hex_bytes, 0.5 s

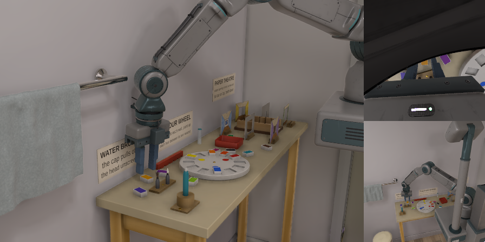R -88 363 939, -7 100 6, 68 0 74, 32. Base. Camera 402, 0 25 97, 100 -1 0

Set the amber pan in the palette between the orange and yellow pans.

8017F68DC800800800B5B800800800
